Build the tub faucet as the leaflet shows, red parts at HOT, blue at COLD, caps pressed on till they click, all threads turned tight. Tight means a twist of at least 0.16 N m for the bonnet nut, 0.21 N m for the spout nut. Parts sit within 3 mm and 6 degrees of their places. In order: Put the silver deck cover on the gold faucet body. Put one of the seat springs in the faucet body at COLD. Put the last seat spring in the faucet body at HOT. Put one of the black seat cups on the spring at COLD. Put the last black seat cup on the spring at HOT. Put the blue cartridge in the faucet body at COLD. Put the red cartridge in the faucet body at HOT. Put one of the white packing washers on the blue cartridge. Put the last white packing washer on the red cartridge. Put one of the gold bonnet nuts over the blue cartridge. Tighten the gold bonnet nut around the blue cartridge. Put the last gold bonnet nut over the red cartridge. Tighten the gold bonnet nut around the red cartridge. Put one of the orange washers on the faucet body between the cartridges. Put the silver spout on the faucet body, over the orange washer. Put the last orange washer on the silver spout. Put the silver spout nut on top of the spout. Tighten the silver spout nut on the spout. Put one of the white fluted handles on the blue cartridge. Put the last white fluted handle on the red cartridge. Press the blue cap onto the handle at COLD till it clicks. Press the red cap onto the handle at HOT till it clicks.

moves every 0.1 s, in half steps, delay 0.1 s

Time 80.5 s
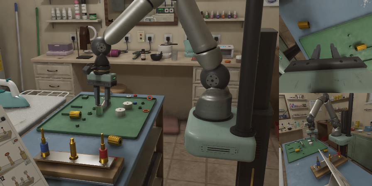C519 R461605531496600492410500543034e536494548

R486516604496496500500
R488516604496496500500
R488516604496496502500
R488516606496496502500
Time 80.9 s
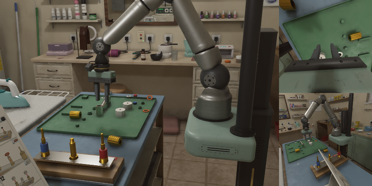C519 R458608554496599489408500540034e534497558

R486516606496496502500e491526561
R486516604498496502500e491528561
R488516604498496502500
R488516602496494500500
